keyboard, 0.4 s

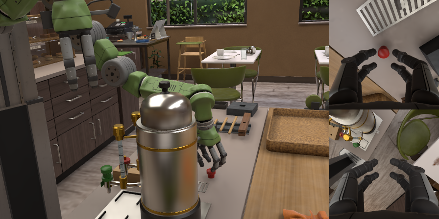R -166 130 641, 5 100 1, 27 -1 -96, 26, tips 18 -21 147, 18 21 147, -18 21 147, -18 -21 147. L 135 538 1073, 13 99 11, -64 0 77, 34, tips 18 25 146, 18 -25 146, -18 -25 146, -18 25 146. Base. Camera 1331, -1 29 96, 100 5 0

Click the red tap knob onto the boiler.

L> f3 s1
